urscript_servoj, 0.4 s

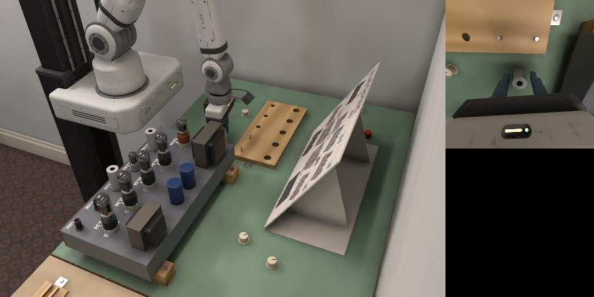R joints -1 32 140 2 8 -7, 391 5 37, 0 0 -100, 10 -100 0, 44. Torso joints 534. Base. Camera 861 -896 795, -36 69 -62, 90 42 -6
servoj([-0.0112, 0.5637, 2.4467, 0.0285, 0.1329, -0.1146])
rq_move(152)
set_torso([0.534])
set_base([0.000, 0.000, 0.0000])

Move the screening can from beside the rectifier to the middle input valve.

servoj([-0.0113, 0.4828, 2.4523, 0.0185, 0.2078, -0.1044])
